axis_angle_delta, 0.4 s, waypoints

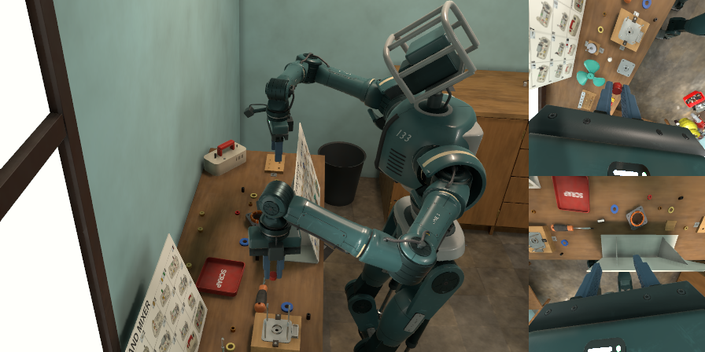R 431 -140 371, 0 -1 -100, 4 -100 1, 56. L 500 377 373, 0 0 -100, -100 2 0, 17. Base. Camera 629 1298 1275, -9 -82 -56, -99 10 2

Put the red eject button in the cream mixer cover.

right position: 0.0 0.0 0.0
left position: 0.0 0.0 0.0; gripper: 0.8
base: -0.9 -3.7 0.0
